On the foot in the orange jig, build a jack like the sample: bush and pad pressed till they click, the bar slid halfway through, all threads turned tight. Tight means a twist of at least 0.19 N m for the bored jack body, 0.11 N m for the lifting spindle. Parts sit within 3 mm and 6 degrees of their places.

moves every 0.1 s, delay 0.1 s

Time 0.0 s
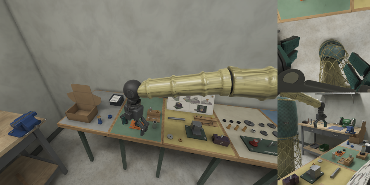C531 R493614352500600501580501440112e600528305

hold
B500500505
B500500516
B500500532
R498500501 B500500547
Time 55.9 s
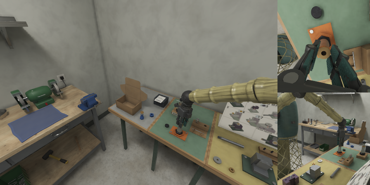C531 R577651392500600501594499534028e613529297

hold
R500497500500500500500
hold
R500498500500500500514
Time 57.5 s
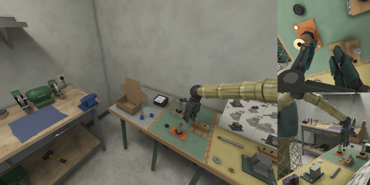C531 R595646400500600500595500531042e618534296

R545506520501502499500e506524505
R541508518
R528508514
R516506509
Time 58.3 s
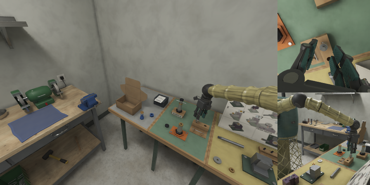C531 R619650411500600500596500529042e621547299

hold
hold
R498499500
hold
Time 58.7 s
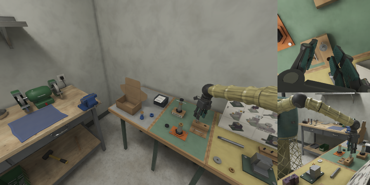C531 R619650411500600500596500528042e621548299

R498499500
hold
hold
hold
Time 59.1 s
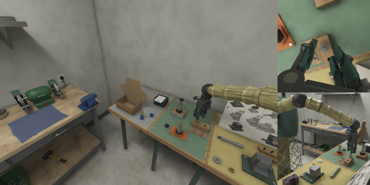C531 R618649411500600500596500528042e621547299

R500507500
R501514500
R501521500
R500522500
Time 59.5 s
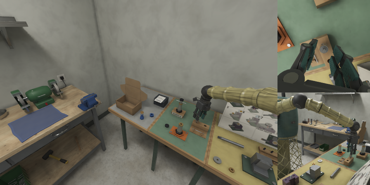C531 R619653411500600500596500528042e620549300

R499519499
R500512500e502509501
R500506500
R500502500
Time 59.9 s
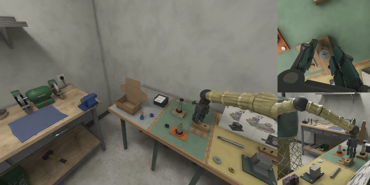C531 R619661411500600500596500528042e621554301

hold
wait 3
R501500500
hold
hold
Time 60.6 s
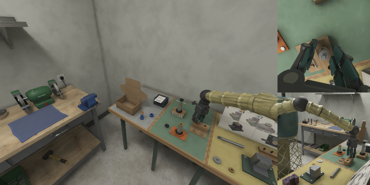C531 R619661411500600500596500528042e621555301

R500500500
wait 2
R500500500500500500460
R500500500500500500460
R499499500500500500460
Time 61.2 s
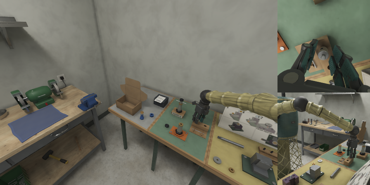C531 R619661411500600500596500528021e621555301

hold
R500500500
hold
R500496500500499500500
R500489500500496500500
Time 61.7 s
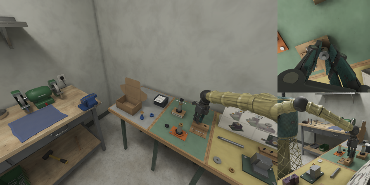C531 R619661411500600500596500528021e621555301

R500480500500488500500
R499472500500476500500
R496470498500463500500e508490491
R489471495500454500500e509488489
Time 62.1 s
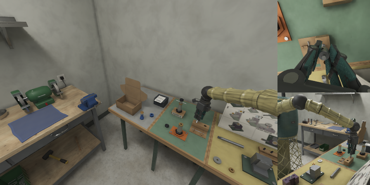C531 R619652411500600500585500553021e622551300

R483475492500450500500e509489489
R478479490500447500500e509490489
R475485489500445500500e509494491
R476488489500445500500e509497492
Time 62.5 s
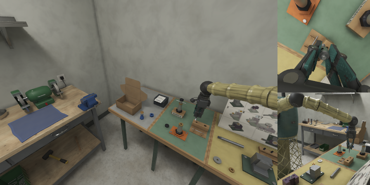C531 R611642408500600501525499597021e626546295

R476490489499446500500e508499492
R475490489499446500500e507500493
R475491489500446501500e507500494
R475492488500446501500e506500495
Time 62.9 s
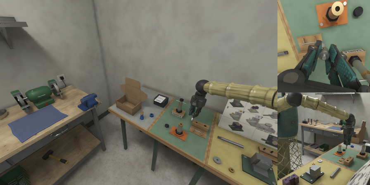C531 R601638403501600501446500584021e629545292

R474492488499446500500e505503496
R472492488499446500500e504503497
R470493487500448500500e503502498
R468494485500450500500e503502498
